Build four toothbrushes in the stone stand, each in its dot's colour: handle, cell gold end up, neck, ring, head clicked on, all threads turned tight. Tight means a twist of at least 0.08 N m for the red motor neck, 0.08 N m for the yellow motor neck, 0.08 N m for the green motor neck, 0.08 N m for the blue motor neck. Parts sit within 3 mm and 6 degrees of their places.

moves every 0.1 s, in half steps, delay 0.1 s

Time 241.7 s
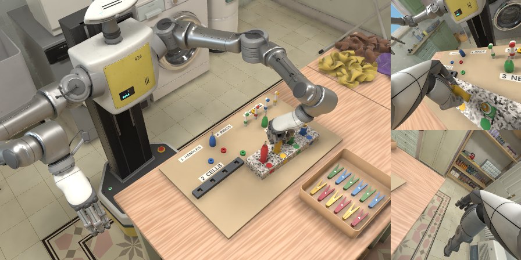C547 R416705374500600500557500418104t509490633i525612635m507613635r489613631e322682416 L557740459501600501599499510014t515471635i517429636m507452567r489453560e541686531

L499498507497392500500t500504500i500495500m500501506r500501506e542472622
L499498504497392500500t500501500i500498500m500500506r500501506
L497496503497392500500m499500507r500501506e512446600
L499498502496398502500i500501500m499500506r500501505
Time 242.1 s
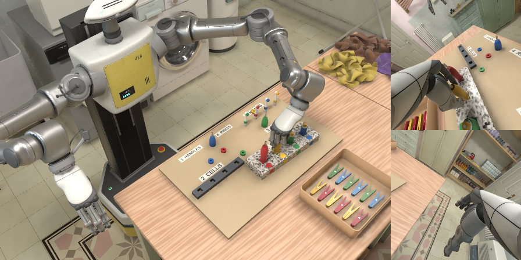C547 R416705375500600500557500418104t509490633i525612635m507613635r489613631e322682417 L558741459501600502565498576021t514475634i517424636m507452574r489455567e550680555

L499496502496404499500m500500502r500501503e486424548
L499498502496414499500m500500502r500501502
L497496503496422499500m500500502
L497498503497428500500
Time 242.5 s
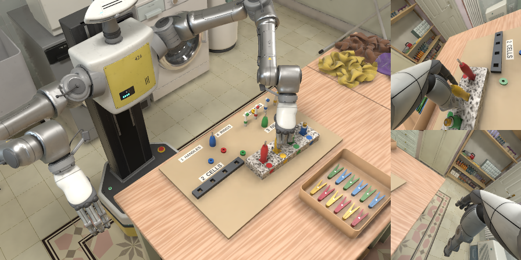C547 R416705375500600500557500418104t509490633i525612635m507613635r489613631e322683416 L557740459500600501504499600020t514475635i517424636m507453579r489457571e548665567

L496498502498424499500e502502501
L497500500498418499500e514534499
L503500500498410499500
L503498500498402499500
